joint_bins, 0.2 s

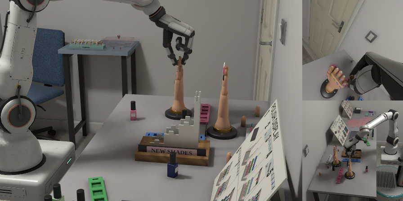R joints -48 8 91 -37 53 27, 522 452 240, 3 6 -100, 94 32 5, 2, tips 22 50 176, 22 82 179, 10 64 89, -14 61 80, -31 59 72. Torso joints 389. Base. Camera 696 -1104 627, -17 93 -33, 98 18 -1

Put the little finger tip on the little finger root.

126 124 141 119 113 146 1 128 128 128 128 128 128 128 128 128 128 128 128 128 128 128 128 128 128 128
